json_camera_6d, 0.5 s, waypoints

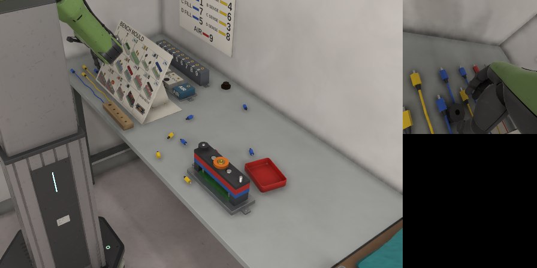R -460 -327 2137, 8 82 57, 30 -56 77, 48, tips 15 16 124, 24 78 125, 6 78 125, -10 40 66. Base. Camera 1085, 2 -80 -60
{"arm": {"position": [-0.460, -0.327, 2.137], "rotation": [-0.951, -0.106, 0.289, 0.298, -0.562, 0.772], "gripper": 0.048, "thumb": [0.015, 0.016, 0.124], "index": [0.024, 0.078, 0.125], "middle": [0.006, 0.078, 0.125], "ring": [-0.010, 0.040, 0.066]}, "base": [0.000, 0.000, 0.000]}

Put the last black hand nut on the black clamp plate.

{"arm": {"position": [-0.461, -0.298, 2.155], "rotation": [-0.979, -0.038, 0.202, 0.187, -0.580, 0.793], "gripper": 0.048, "thumb": [0.016, 0.016, 0.124], "index": [0.024, 0.078, 0.125], "middle": [0.006, 0.079, 0.125], "ring": [-0.010, 0.040, 0.066]}, "base": [0.000, 0.000, 0.000]}
